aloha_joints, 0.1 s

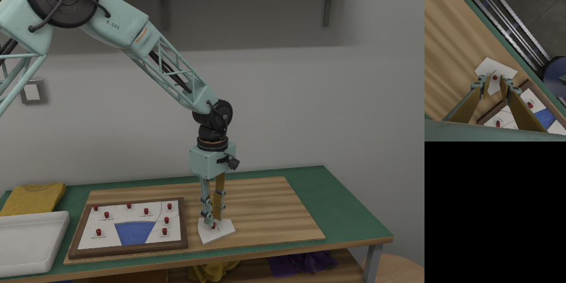R joints 58 40 95 0 45 -97, 461 -693 64, 0 0 -100, -62 78 0, 30. Torso joints 13. Base. Camera -422 -567 691, 91 -13 -39, -14 -99 -1
[1.014, 0.706, 1.658, 0.001, 0.779, -1.685, 0.17, 0.013, 0.000, 0.000, 0.000]

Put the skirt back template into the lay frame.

[1.013, 0.724, 1.665, -0.001, 0.754, -1.683, 0.17, 0.012, 0.000, 0.000, 0.000]
